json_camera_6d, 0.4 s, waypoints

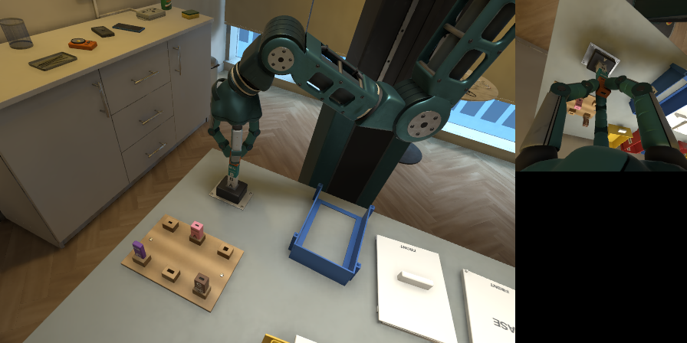R -49 -38 584, -10 75 65, 91 33 -25, 10, tips 0 -12 151, 13 8 151, -11 7 151. Base. Camera 505, 13 -72 -68
{"arm": {"position": [-0.049, -0.038, 0.584], "rotation": [0.401, -0.570, 0.717, 0.911, 0.331, -0.246], "gripper": 0.010, "thumb": [0.000, -0.012, 0.151], "index": [0.013, 0.008, 0.151], "middle": [-0.011, 0.007, 0.151]}, "base": [0.000, 0.000, 0.000]}

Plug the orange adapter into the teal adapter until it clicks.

{"arm": {"position": [-0.048, -0.028, 0.592], "rotation": [0.402, -0.576, 0.712, 0.911, 0.328, -0.249], "gripper": 0.029, "thumb": [0.000, 0.015, 0.131], "index": [-0.022, -0.012, 0.120], "middle": [0.025, -0.014, 0.118]}, "base": [0.000, 0.000, 0.000]}
